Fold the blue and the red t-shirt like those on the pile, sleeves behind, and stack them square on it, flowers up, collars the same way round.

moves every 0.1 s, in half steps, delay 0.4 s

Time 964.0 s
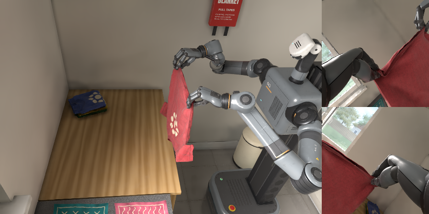C540 R531662525438574474431433472000t514538624i524550625m506553626r487547621e609704605 L541662457436574518571567480000t515463624i524451625m506451626r487452621e644683382

hold
hold
hold
hold
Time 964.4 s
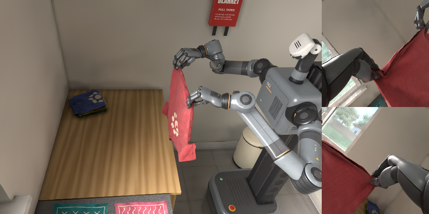C540 R531662525438574474431433472000t514538624i524550625m506553626r487547621e609704605 L541662457436574518571567480000t515463624i524451625m506451626r487452621e644683382

hold
hold
hold
hold
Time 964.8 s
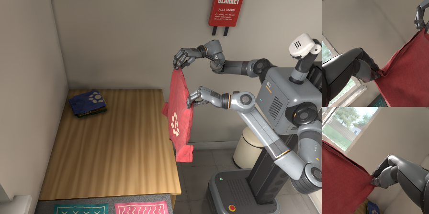C540 R531662525438574474431433472000t514538624i524550625m506553626r487547621e609704605 L541662457436574518571567480000t515463624i524451625m506451626r487452621e644683382

hold
hold
hold
hold
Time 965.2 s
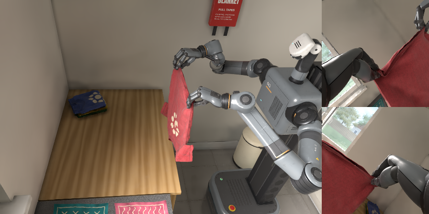C540 R531662525438574474431433472000t514538624i524550625m506553626r487547621e609704605 L541662457436574518571567480000t515463624i524451625m506451626r487452621e644683382

hold
hold
hold
hold
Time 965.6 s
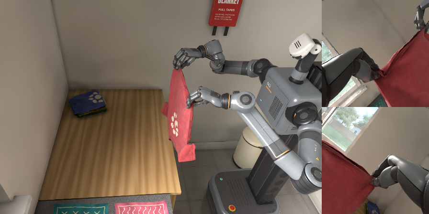C540 R531662525438574474431433472000t514538624i524550625m506553626r487547621e609704605 L541662457436574518571567480000t515463624i524451625m506451626r487452621e644683382

hold
hold
hold
hold
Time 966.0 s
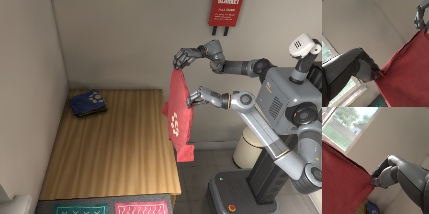C540 R531662525438574474431433472000t514538624i524550625m506553626r487547621e609704605 L541662457436574518571567480000t515463624i524451625m506451626r487452621e644683382

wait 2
B497500500
B486500500
B475500500
B472500501
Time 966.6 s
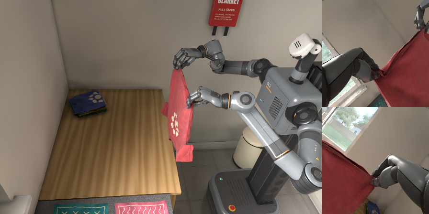C540 R531662525438574474431433472000t514538624i524550625m506553626r487547621e609704605 L541662457436574518571567480000t515463624i524451625m506451626r487452621e644683382

B481500502
hold
hold
hold
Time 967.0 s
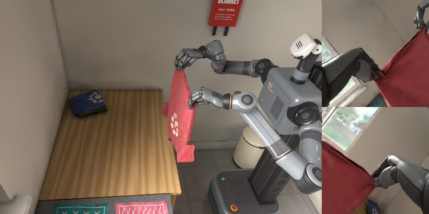C540 R535663526438575475431433472000t514538624i524550625m506553626r487547621e614704606 L544663458436575519572566480000t515463624i524451625m506451626r487452621e649683383

hold
hold
hold
hold
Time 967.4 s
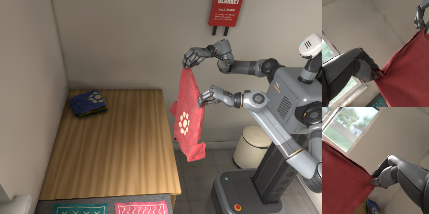C540 R542662526438574474432433472000t514538624i524550625m506553626r487547621e619704606 L552662458435574518571567480000t515463624i524451625m506451626r487452621e655683384

hold
hold
hold
hold
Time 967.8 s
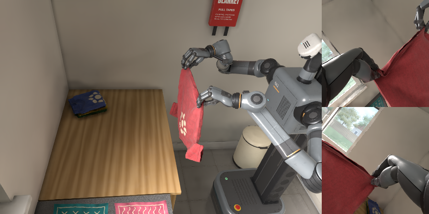C540 R542661526438574474432433472000t514538624i524550625m506553626r487547621e619703606 L552661459435574518571567480000t515463624i524451625m506451626r487452621e654683384

hold
hold
hold
R504500500503500497500 L504500500497498497500
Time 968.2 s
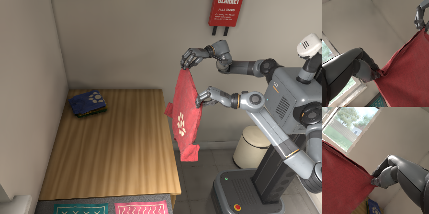C540 R541662526438574474431433472000t514538624i524550625m506553626r487547621e619704606 L551662459436574518572567480000t515463624i524451625m506451626r487452621e654683384

R510500502506502493500 L510500502492498493500
R513502505508502490500 L513502505488496488500
R516508506511502486500 L517508508486494484500
R519516507514504483500 L519516509483492481500
